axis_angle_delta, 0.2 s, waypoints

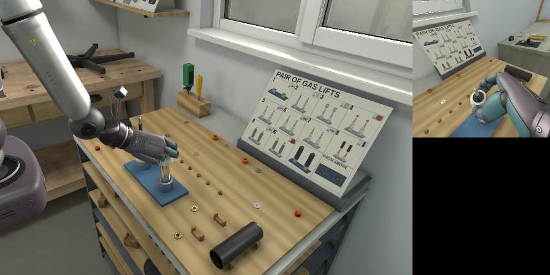R 456 -102 173, 60 35 -72, 50 -86 0, 37, tips 15 19 124, 24 71 125, 6 72 125, -10 42 56, -22 42 51. Base. Camera 101 -680 629, 57 64 -52, 77 -64 5

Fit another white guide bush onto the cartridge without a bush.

position: 0.0 0.0 -6.4; rotation: 0.57 -0.78 -0.28 1.1; gripper: 2.3; thumb: 0.1 1.8 -0.4; index: -0.1 -1.0 -0.2; middle: 0.0 -0.9 -0.3; ring: 0.0 -0.1 0.1; little: 0.1 -0.2 0.1
